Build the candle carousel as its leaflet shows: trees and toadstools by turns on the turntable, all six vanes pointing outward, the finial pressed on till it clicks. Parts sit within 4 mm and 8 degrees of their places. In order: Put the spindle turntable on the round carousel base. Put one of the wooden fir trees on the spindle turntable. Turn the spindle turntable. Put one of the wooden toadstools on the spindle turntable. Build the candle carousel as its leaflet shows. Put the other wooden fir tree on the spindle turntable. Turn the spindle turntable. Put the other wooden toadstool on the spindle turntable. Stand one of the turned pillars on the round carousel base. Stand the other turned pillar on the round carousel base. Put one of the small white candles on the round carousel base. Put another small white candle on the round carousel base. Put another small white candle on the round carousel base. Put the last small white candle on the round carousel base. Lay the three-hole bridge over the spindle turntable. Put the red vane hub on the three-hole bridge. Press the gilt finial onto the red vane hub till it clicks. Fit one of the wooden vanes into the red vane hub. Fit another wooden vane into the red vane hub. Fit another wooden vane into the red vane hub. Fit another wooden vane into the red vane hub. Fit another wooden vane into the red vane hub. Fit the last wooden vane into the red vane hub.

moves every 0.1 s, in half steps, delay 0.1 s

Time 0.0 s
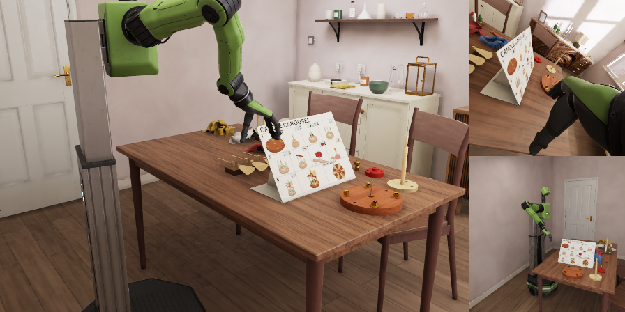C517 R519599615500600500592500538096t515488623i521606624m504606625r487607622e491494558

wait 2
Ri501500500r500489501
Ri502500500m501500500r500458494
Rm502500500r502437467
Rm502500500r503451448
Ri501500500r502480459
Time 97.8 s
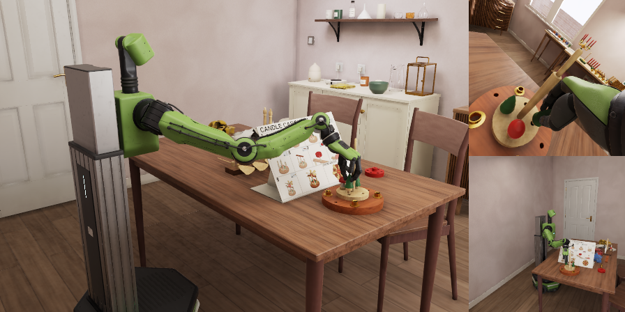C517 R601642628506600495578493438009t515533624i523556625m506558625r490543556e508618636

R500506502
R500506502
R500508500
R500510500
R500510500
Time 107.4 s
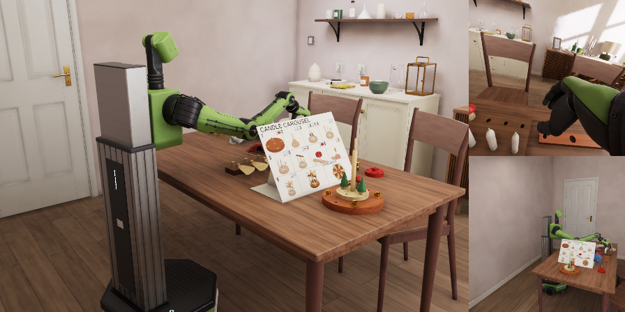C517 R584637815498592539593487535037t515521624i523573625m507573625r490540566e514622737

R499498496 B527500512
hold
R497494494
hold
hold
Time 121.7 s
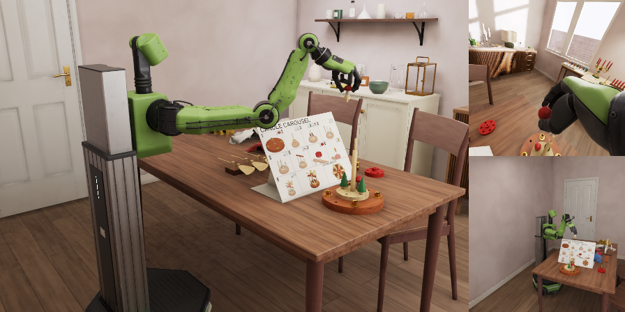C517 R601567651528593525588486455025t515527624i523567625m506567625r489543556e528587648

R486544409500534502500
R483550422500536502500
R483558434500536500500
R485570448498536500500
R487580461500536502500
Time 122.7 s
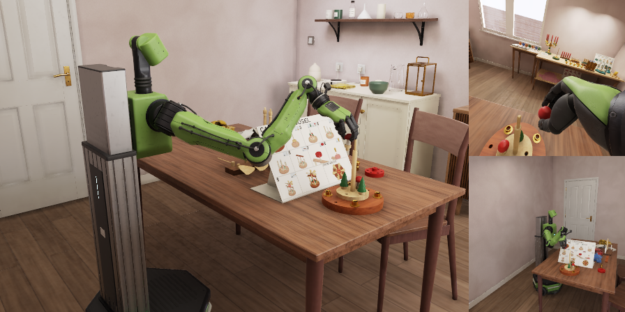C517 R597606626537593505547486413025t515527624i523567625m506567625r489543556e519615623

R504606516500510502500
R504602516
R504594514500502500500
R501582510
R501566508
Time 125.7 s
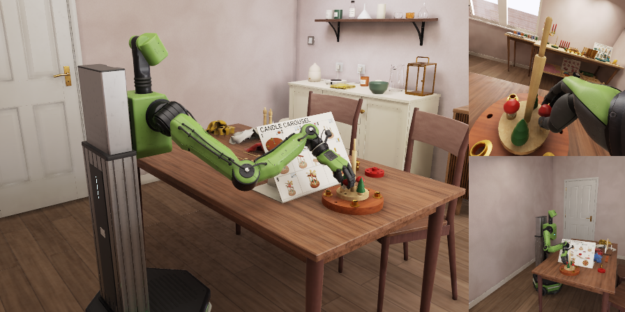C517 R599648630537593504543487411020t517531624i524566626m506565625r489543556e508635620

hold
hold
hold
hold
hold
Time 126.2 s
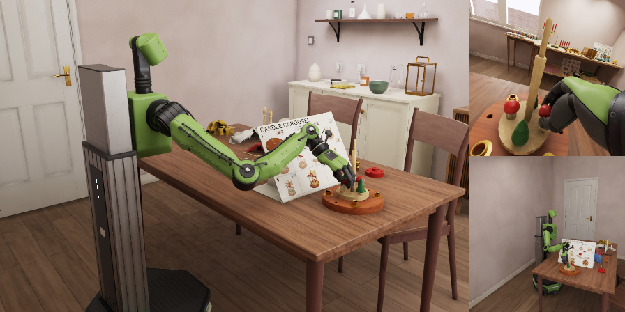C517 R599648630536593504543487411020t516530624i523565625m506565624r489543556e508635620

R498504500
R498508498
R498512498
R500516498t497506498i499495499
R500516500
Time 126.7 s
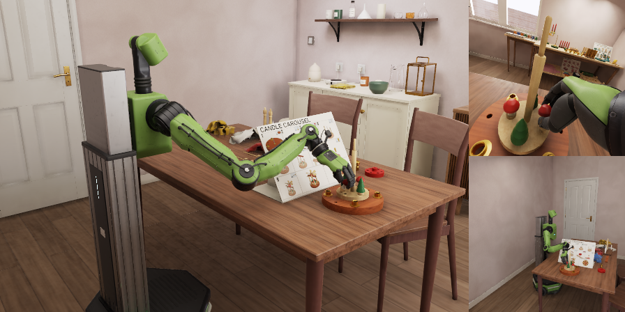C517 R599648630537593504543487411020t517530624i524566625m506565624r489543556e508635620

R498514500
hold
Rt495503499
hold
hold
R498504498
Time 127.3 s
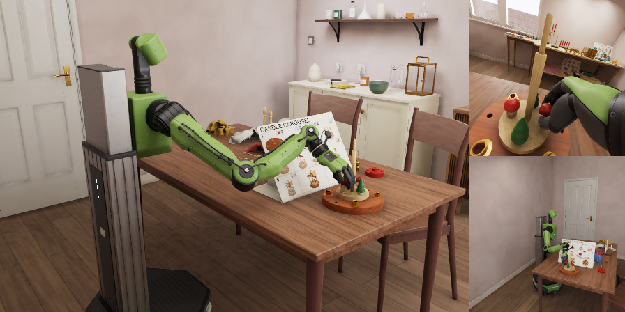C517 R599649630537593504543487411020t518532623i524567625m506565624r489543556e508635620

R498498498
R500492498
R500490498
Rm500497499
Rt501503500i500498500m500498500
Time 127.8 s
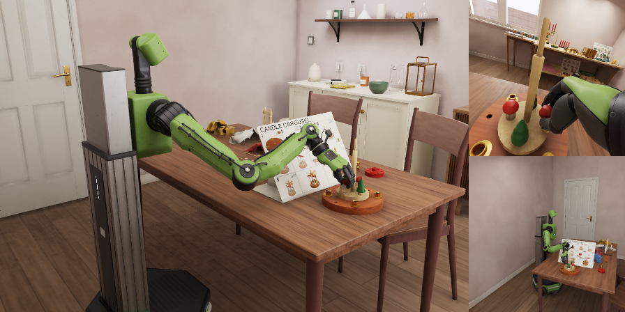C517 R599648630536593504543487410020t513530623i523564625m506565624r489543556e508635620

Rr500500501
Ri500498499
Rt501506499i499497499m500497499
hold
Rt501506499i499496499m500496499
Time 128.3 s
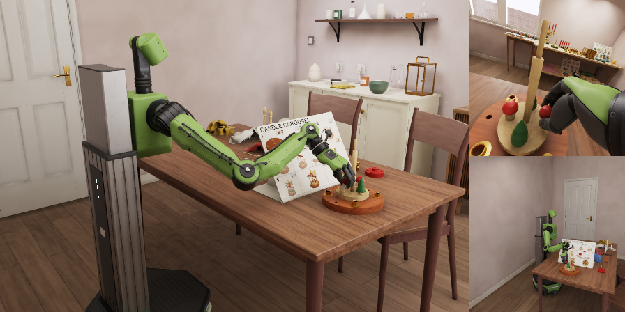C517 R599647630536593504543487411020t514529624i523564625m506565625r489543556e508635620

hold
R500496502t501506499
R502490502501502496500t501507499
R502484500503504490500
R500484498504504485500r500500499
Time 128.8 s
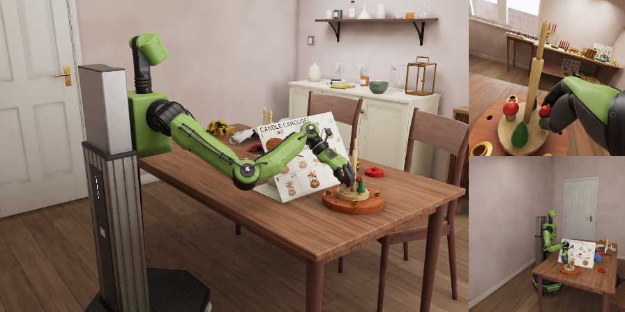C517 R599646630537593504542487410020t514529624i523564625m506564625r489543556e509634620

R496488499504506483500t501508498
R494494499506506483500m500496498
R492502501506504485500
R494506503504502487500i500495499
R499508504503500492500t502508498
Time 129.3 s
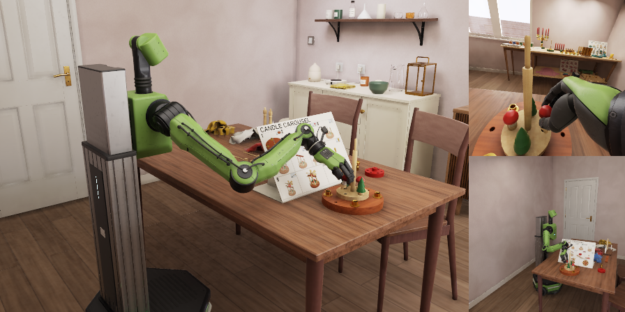C517 R599644630550586506536485408019t514530624i523564625m506564624r489543556e506635615

hold
hold
hold
hold
hold
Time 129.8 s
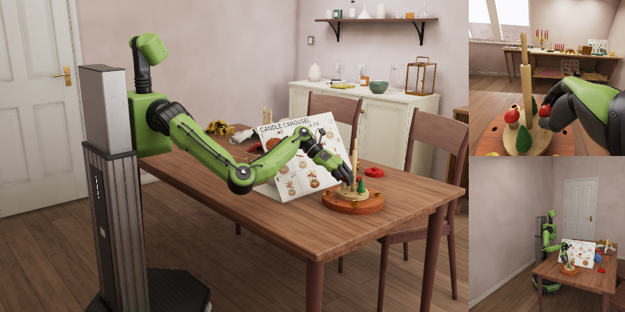C517 R598645630553584507535485408019t515530624i524564625m506564624r489543556e505636614

hold
R500502502
R501504504500498500500
R500506502
R500506500
R500506500
R500508500
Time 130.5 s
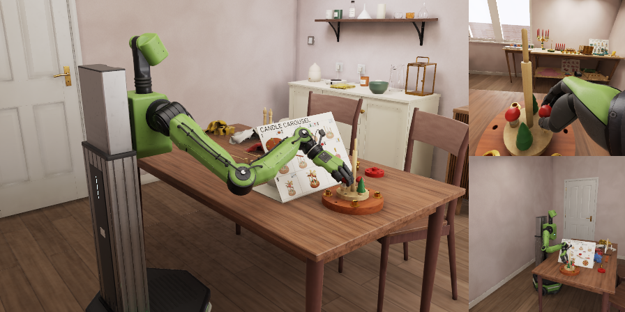C517 R599646631553584507536485408019t515530624i524564625m506564624r489543556e504636614

R500510500
R500510500500498500500
R500510502
R500512500
R500498500
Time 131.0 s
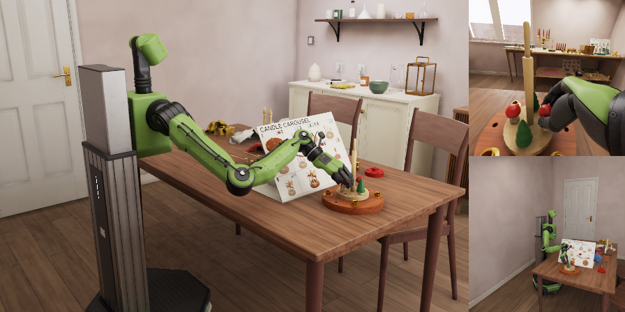C517 R599648631553584508537485408017t517531624i524564625m506563624r489543556e504637614

Rt499505498m500498500
Ri500499500
Rt500502500
Rm500499500
R500500500t500501500i500499500
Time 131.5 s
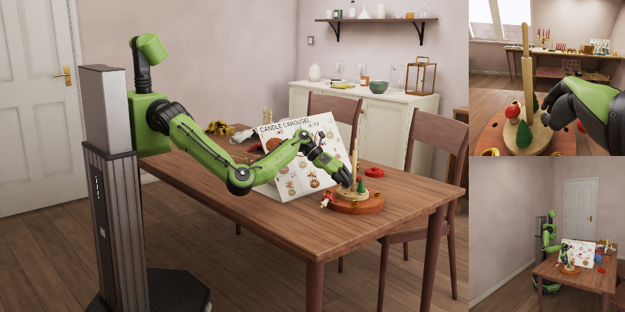C517 R599648631553584508537485408005t516539622i523559624m506560623r489543556e504637614

Rt500502500i500498500m500498500
Rt499496502i501501501m500501502r501497510
Rt499497503i501499501m500499502
Rt499499502i500498501m500498501
Rt500503500i500496500m500496500
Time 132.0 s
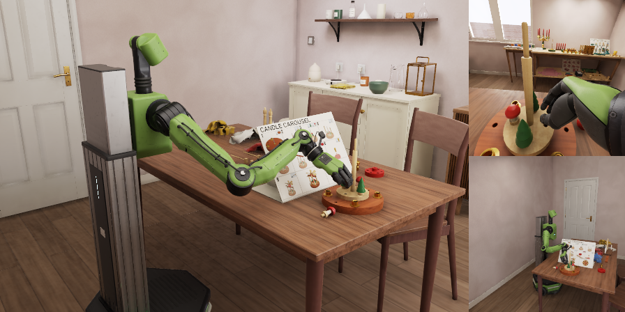C517 R599648631553584508537485408006t515537624i524558625m506559625r490540565e504637614

Rt500505500i500495500m500495500
Rt500505500i500495500m500495500
Ri500495500m500495500
Rt500504499i499497499m500498499
Rt501508497i499495498m500496498r500501498
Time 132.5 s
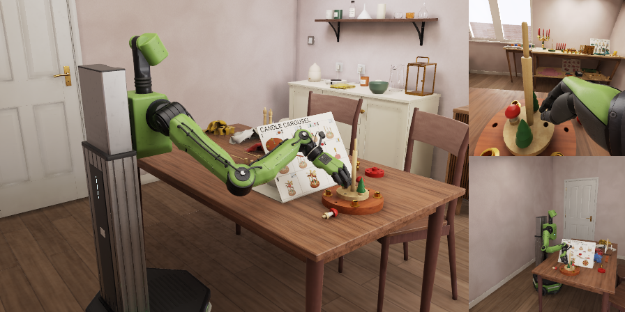C517 R599648631553584508537485408000t515542625i524552626m506552625r490540565e504637614

R500496500t500505498i499498499m500498499r500500497
R500492500r500500497
R500488500r500500497
R498486500500502500500r500501498
R498490500
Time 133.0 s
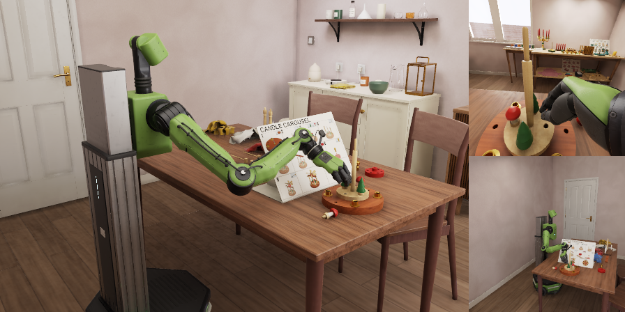C517 R599646631553584507537485408000t515543624i524552625m506552625r490540561e504636614

hold
R500498500
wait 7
Ri500499500
Rt500495501i501509502m499495495
Rt500477504i501524504m498487480r500500501
Rt498464503i496542501m499488464r500500503
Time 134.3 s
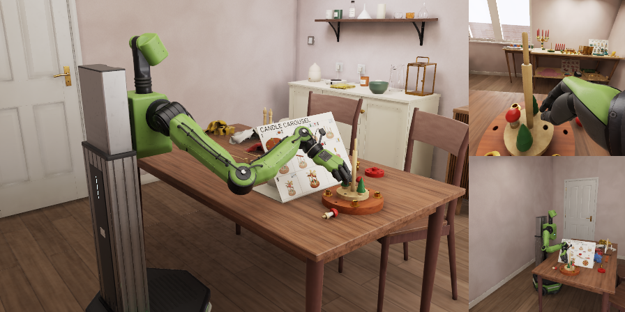C517 R599645631553584507536485408003t515535626i525563628m505545617r490541561e505636614

Rt500460499i492540497m500496462r500499504
Rt501470496i494526495m502503475r500499504
Rt501479496i495513496
Rm501502496
Rm500502497
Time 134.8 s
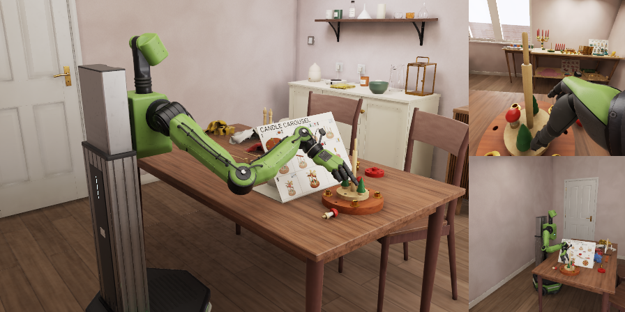C517 R599645631553584507536485408068t515489623i516604624m506542577r490540566e505636614

Rm500502497
hold
R498498500
R498488500e498490498
R500474500e498474498
R500458500e500460500
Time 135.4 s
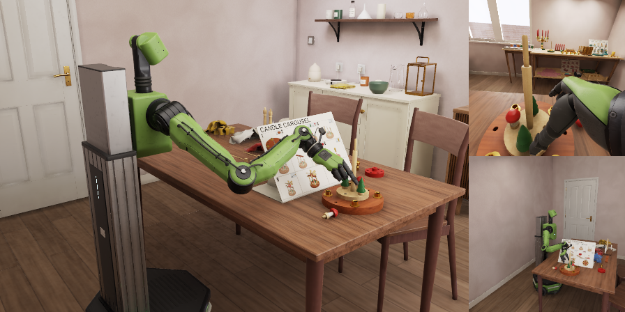C517 R599644631553584507536485408072t515488623i516606624m506544574r490540566e505635614

R500448500e502454500
R500444500e502452500
R500450500e500454500
R498452500e500456500
R498456500e500458498
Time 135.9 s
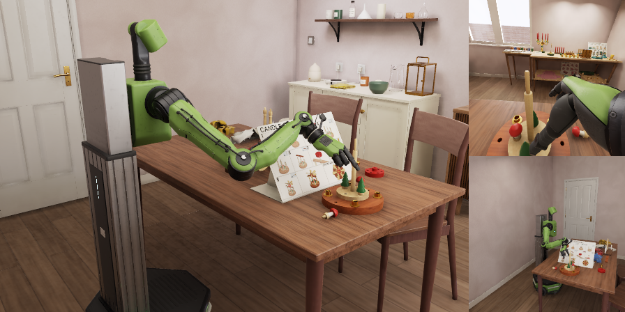C517 R599630631553584507536485408072t515488623i516606624m506544574r490540566e505623614

R500456500e500458498
R500460500e498458498
R500468500e496460499
hold
hold
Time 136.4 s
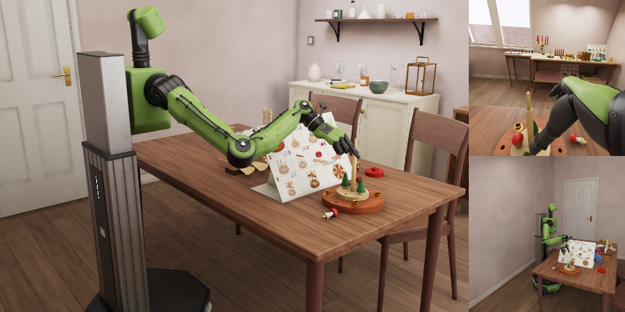C517 R599620631553584507536485408072t515488623i516606624m506544574r490540566e504611614

R500500502
hold
hold
R497510496499500504500t500507502i499498501
R495524493495500511500t500516502i499490502
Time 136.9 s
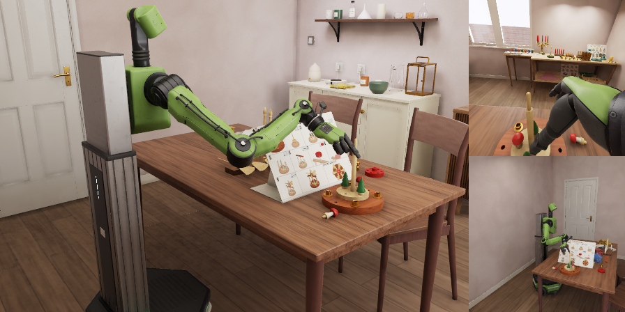C517 R599620631553584507536485408071t515488623i516605624m506544574r490540566e505611614

R494534489494500517500t500515501i500489501
R494538487493500521500t500510500i500486501
R494540483493500525500t500508499i500489500
R493540479492500529500t500511500i500489500
R493538475492500531500t500512500i500490500
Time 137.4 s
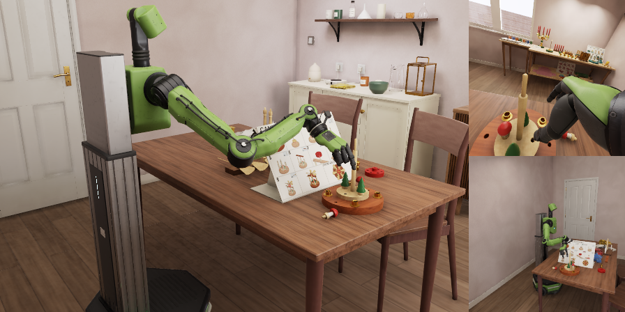C517 R596630627537593502539486409042t515508624i515586626m506544574r490540566e505612617

R490538471492498533500t500511500i500489500
R487538465490498534500t500509500i500488500
R483538464492498533500t500508500i500494500
R477540461492498533500t500502500i500494500
R472542459492498533500t500503500
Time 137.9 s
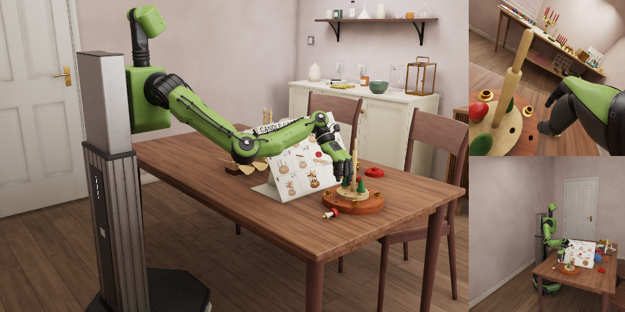C517 R592641618507600494543492410019t515523625i515572626m506544574r490540566e508611621

R470544456492500531500t500503499i500494499
R468544458494500527500t500502500i500499500
R469540462493500525500
R470534470495500521500
R477526477496500515500
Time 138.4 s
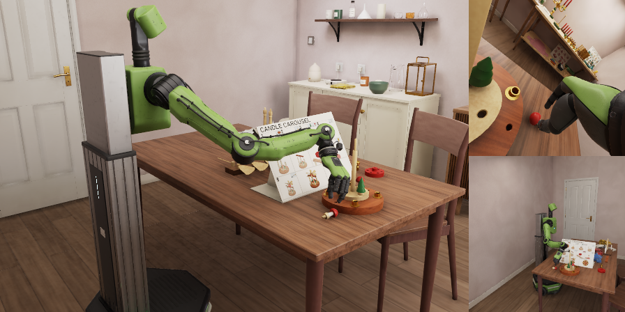C517 R583653606479597488545499411016t515525625i515568626m506544574r490540566e508611621

R482520484497500510500
R489510491
R496504497
R500500500500500500500
hold
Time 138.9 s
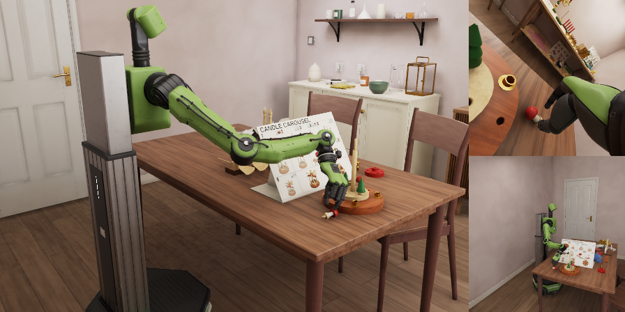C517 R580656604474596486545499411016t515525625i515568626m506544574r490540566e507612620

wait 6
R498510500500502500500
R498522500502504498500
R498532500502504498500
R500532500502502498500
R498526500502502498500
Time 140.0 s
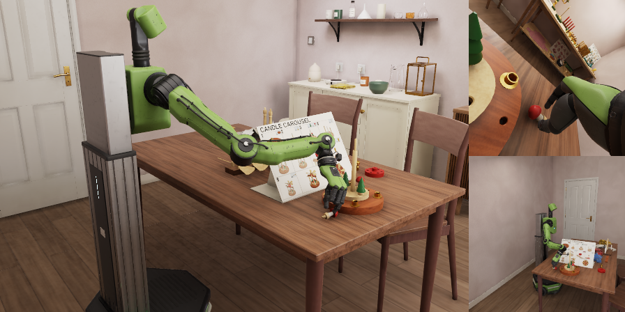C517 R580660604475596488544500410016t515525625i515568626m506544574r490540566e507613621

R500520502
R500510502500500498500
hold
hold
hold
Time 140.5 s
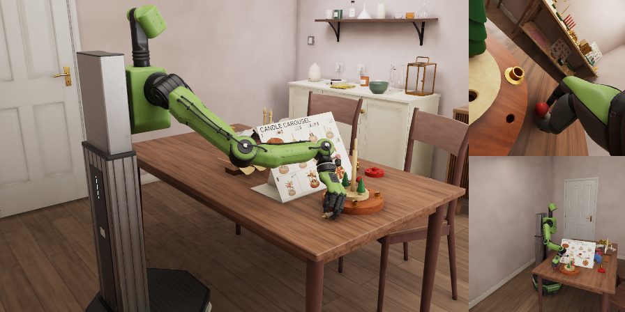C517 R580665604476596489543500410016t515525625i515568626m506544574r490540566e506614622

R500500500
Rt500506500i500494500
hold
Rt500506500i500493500
Rt500505500i501493500
Rt500505500i501493500
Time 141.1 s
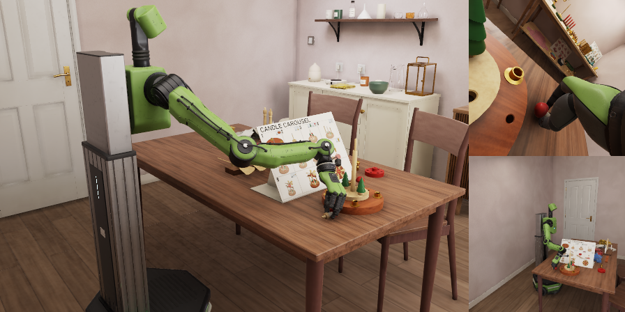C517 R580665604476597489543500410006t515531625i515561626m506544574r490540566e506614622

Rt500505500i501493500
Rt500505498i501494498
Rt501511496i502489495m500500497r500501498
Rt501512496i502488495r500500497
Rm500500497r500500497
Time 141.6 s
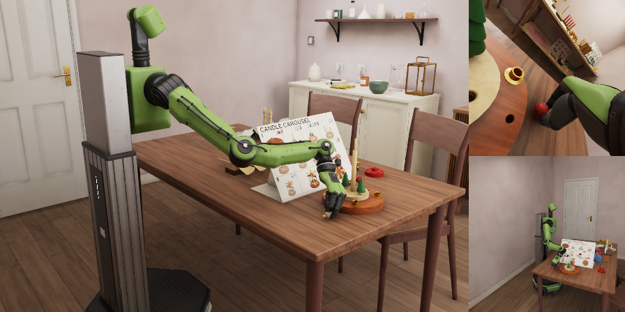C517 R580665604476597489543500410002t515534624i516557626m506544572r490541565e506614622

Rt501507498i501493498m500500497r500500497
Rm500500497r500500497
Rm500500497r500500497
Rm500500497r500500497
hold
